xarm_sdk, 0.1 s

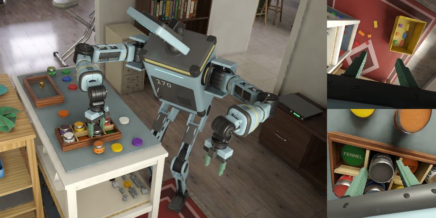R 566 -163 61, 1 -1 -100, 99 -11 1, 62. L 549 435 117, 0 0 -100, 32 95 -1, 62. Base. Camera 1647 701 1072, -76 -37 -53, -48 87 9
right.set_servo_cartesian([565.9, -163.1, 61.2, 179.6, 0.6, 83.5])
right.set_gripper_position(481)
left.set_servo_cartesian([549.3, 434.6, 116.9, -179.7, -0.2, 161.5])
left.set_gripper_position(481)
base.move(0.0, 0.0, 0.0)

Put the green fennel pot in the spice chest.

right.set_servo_cartesian([565.9, -163.1, 69.2, 179.6, 0.6, 83.5])
left.set_servo_cartesian([549.3, 434.6, 116.9, -179.7, -0.1, 161.5])
